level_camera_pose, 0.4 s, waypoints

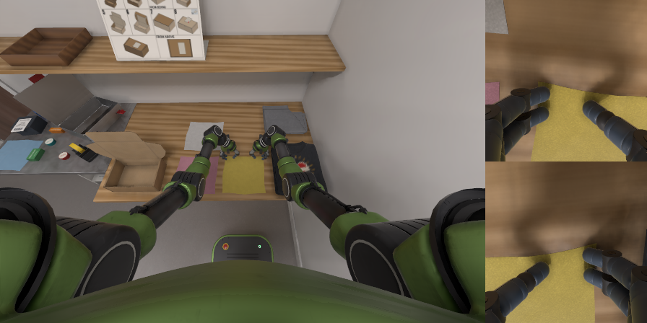R 103 877 534, 1 100 0, 100 -1 1, 34, tips 0 -26 145, 12 25 147, -12 25 147. L -81 877 534, 0 100 0, 100 0 1, 33, tips 0 26 145, 12 -25 147, -12 -25 147. Base. Head 0 60. Camera 896, 0 87 50, 100 0 0
R526719383501600500600499501034t500500500i500500500m500500500 L480719383500600500600500501033t500500500i500500500m500500500 B500500500 E500500

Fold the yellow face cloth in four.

R526720383500600500600500501034 L480720383500600500600500501034m500499500 E499500
